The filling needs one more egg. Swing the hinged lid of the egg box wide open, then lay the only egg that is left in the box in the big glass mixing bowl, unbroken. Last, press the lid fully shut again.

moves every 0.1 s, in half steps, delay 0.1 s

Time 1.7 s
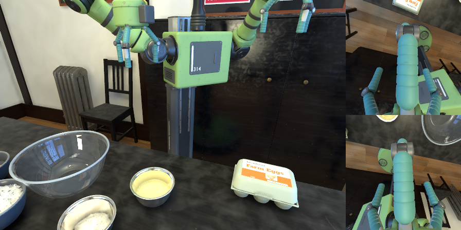C524 R472524379500600500409500458102e423477427 L568506376500600500409500459102e583470441

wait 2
R499502496501504496500
R500504490502508489500
R498506484502514481500
R498510476504520472500
R498514467506526464500
R498518459508532457500
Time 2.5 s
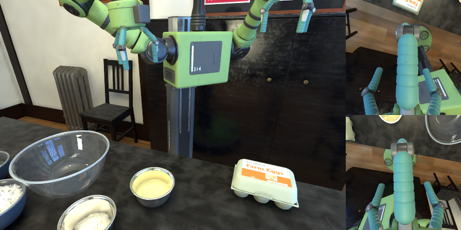C524 R472525376512599501406511466102e418483426 L568506376500600500409500459102e583470441

R500524451511536450500
R505530443516540445500
R509538436521542442500
R516546428527544440500
R525552422531544439500e488616458
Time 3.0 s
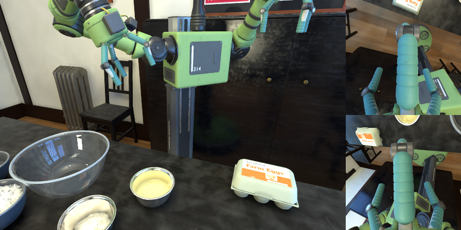C524 R473531365549587502413549496102e411502421 L568506376500600500409500459102e583470441

R536560419535544438500e497622451
R550568418539540441500
R568574416544536444500
R586578420547532448500e544612434
R603582424550528453500e558608435
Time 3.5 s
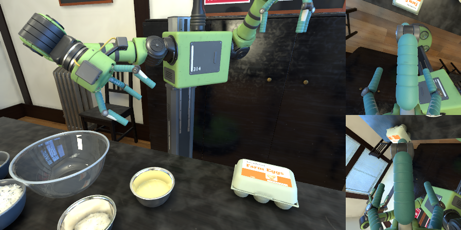C524 R483545347583556503447576537102e415529409 L568506376500600500409500459102e583470441

R619580432552524459500e570594434
R634576441552518467500e583582433
R645572453549514474500e589570435
R650566464546510479500e595558440
R651558476541508484500e596546444
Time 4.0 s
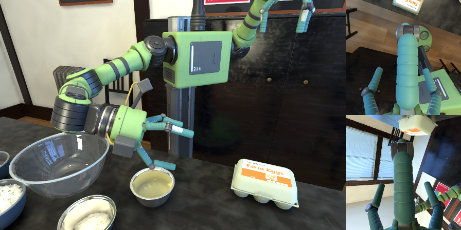C524 R510562334595529507475566571102e433547395 L568506376500600500409500459102e582470441

R647548485536504489500e596534452
R640540493532502494500e593524457
R628534500528500497500e586516465
R612528504523500501500e575510472
R594520506519500502500e563504479
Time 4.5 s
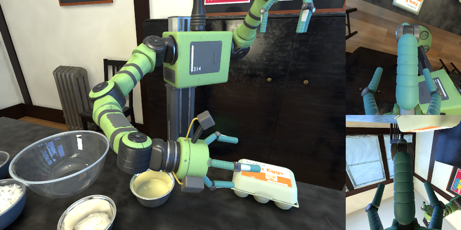C524 R540571332597520512480546586102e453552385 L568506376500600500409500459102e583470441

R576514508513500503500e550502484
R557510507509500502500e536500489
R536506504
R519504502502500501500
hold
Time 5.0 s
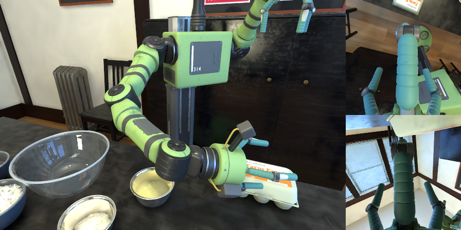C524 R554574333597521514479539590102e461553383 L568506376500600500409500459102e582470441

hold
hold
R500520500 L513518511497498505500e542486523
R500540500e516528508 L526536525494498508500e581476546
R502560500e528542514 L543558543489498515500e616470573
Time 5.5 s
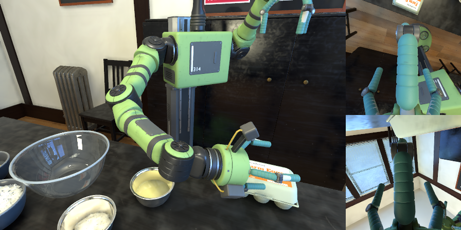C524 R554577333597521514479538590102e462554383 L569508377498600499409498458102e588468444

R504564501e534544514 L552572553484498518500
R505554505 L558582562483496523500e641500592
R505536513 L559590566483496523500e643522591
R505518513 L560592570483496523500
L562596569483496523500e633560591
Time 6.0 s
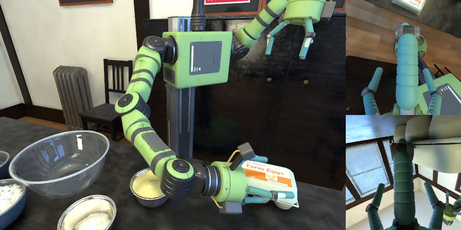C524 R555587334597521514479538590102e466561386 L582526390484598486412479457102e617469463

R501496504 L562596569483496525500e628576595
R500486500 L560596568482496527500e624602596
R500476500 L552596564478496528500e609614601
R500470502 L539596559475496533500e595632605
R501464504 L524592548473494535500e571630600
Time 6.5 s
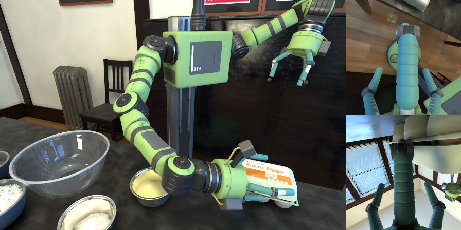C524 R556584335597521514479538590102e464559386 L594546404465589470420455460102e642490484

R501462506 L509584537473494535500e551624591
R504458509 L496574526473492535500e534616582
R505456513 L488568519472492536500e520602575
R509450520 L481564515472492536500
R511448528 L476560510472494536500
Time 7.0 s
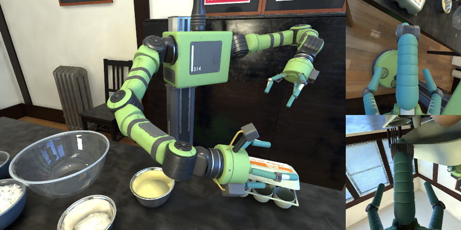C524 R557575337597521514479538590102e460557385 L593563410446569451438428468102e650514502

R515444536500500502500 L475552506475494533500
R519444543499500504500 L478540503478494528500
R530446555499500515500 L486526501486496518500
R541452566496500528500
R549462577495500538500
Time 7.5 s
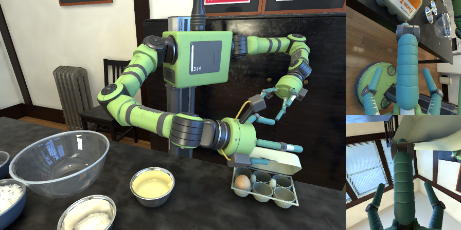C524 R562563347595529513476537590102e454550384 L589571410437550441453415478102e650522506

R553474584494502543500
R554490588494502545500
R555506592494502545500e544414469
R553522590495502547500e561428473
R549536585492502545500e574438476 Le502504501
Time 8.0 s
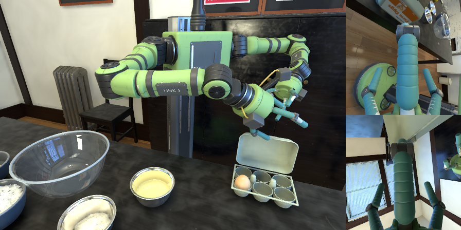C524 R574562366581558510465532588102e460532378 L589571410437550441453415478102e650522506

R534542558492502545500e574450482
R514544523492502545500
R490534484495502547500
R472526459495502547500
R463522447495502547500
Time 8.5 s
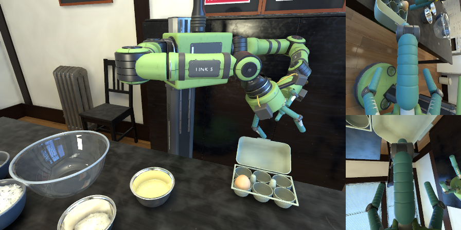C524 R576570370557582506457524587102e474523375 L589571410437550441453415478102e650523507

R460522444493502547500
R461520441493502549500
R461518441493502549500
R461518439493502547500
R461518441493500547500
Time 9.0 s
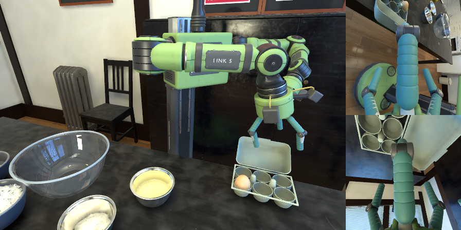C524 R568574358525597501452511587102e486518376 L589571410437550441453415478102e650523507

R465516449493500541500
R471512458494500534500
R483508473495502522500
R490504486
hold
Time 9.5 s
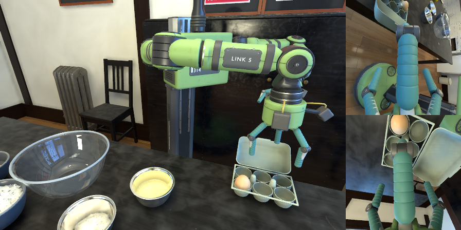C524 R562577350502600498451503587102e496517378 L589571410437550441453415478102e650523507

hold
hold
R485510499500496500460 L487508487
R467522498502494501500 L472518470
R439540494503490503500 L451530448e507498410
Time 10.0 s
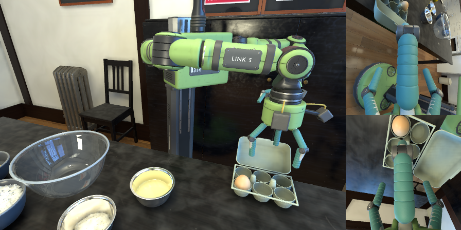C524 R560578349502600497450503586078e494517377 L587572409437550441453415478102e650523503

R422552492505490503500 L439540432e503492384
R422562492505488503500 L428542425e491482358
R435566495 L426544423e477462345
R460560497502494501500 L428542425e462458342
R480552501 L437538427e451460355
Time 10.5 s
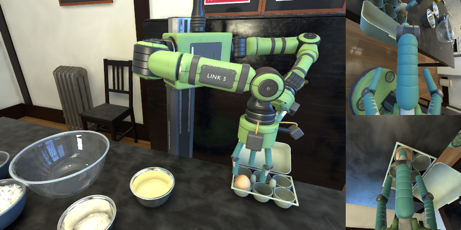C524 R546590348500600500444500583062e482523375 L573581393436550441453414478102e648519475

R494540499 L452530436e455476389
R500530500 L464520445e462490419
R502518500 L478510458e473502449
L486502468e482504467
L494500483e492502485
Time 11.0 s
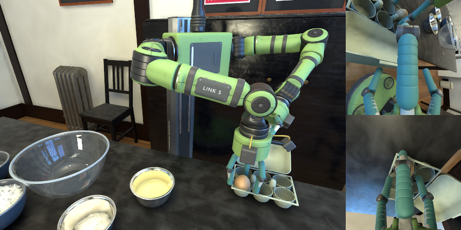C524 R545596348500600500444500583062e482526375 L565585382437550441453415478102e640517457

L498500492e494500491
hold
R500498502500500500474
R500498500
hold
